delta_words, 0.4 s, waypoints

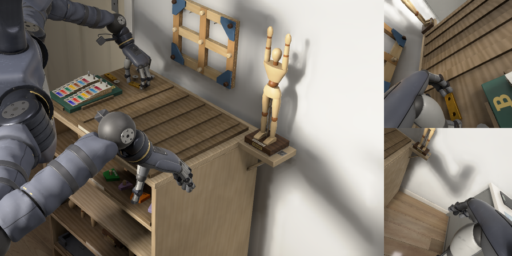R -40 852 1114, 0 100 0, 84 0 55, 96, tips 15 -12 123, 21 106 124, 4 106 125, -13 107 122, -28 104 102. L -159 1079 2039, 0 100 0, -81 1 59, 52, tips 15 -10 124, 24 -77 125, 6 -77 125, -10 -40 59, -21 -40 54. Base. Camera 1109, 2 53 85, 100 -4 0

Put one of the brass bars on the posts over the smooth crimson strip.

R right 1 down 1 away 1 tipaway 0 L up 4 cw 1 close 14t500489499i500505500m500505499r500499497l500499498 B501500500
